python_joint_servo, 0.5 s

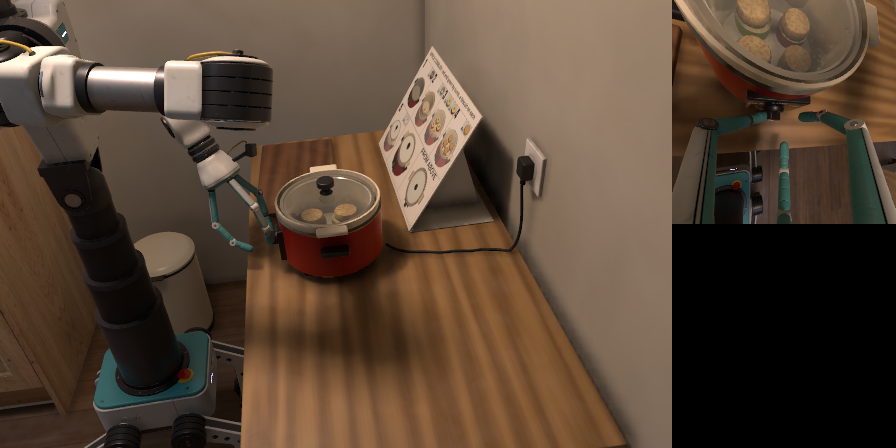R joints 92 24 -118 130 -124 95 49, 369 -138 69, 39 -32 -86, -49 -87 10, 53, tips 0 -34 200, 28 16 199, -28 17 200. Torso joints 397. Camera 456 -1147 807, 6 81 -58, 99 -13 -9
arm.servo_j([1.605, 0.423, -2.064, 2.268, -2.160, 1.661, 0.856])
arm.gripper.move(0.053)
arm.move_thumb(0.000, -0.034, 0.200)
arm.move_index(0.028, 0.016, 0.199)
arm.move_middle(-0.028, 0.017, 0.200)
torso.move(0.397)

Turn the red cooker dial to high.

arm.servo_j([1.629, 0.450, -2.056, 2.293, -2.145, 1.664, 0.846])
arm.gripper.move(0.052)
arm.move_thumb(0.000, -0.032, 0.199)
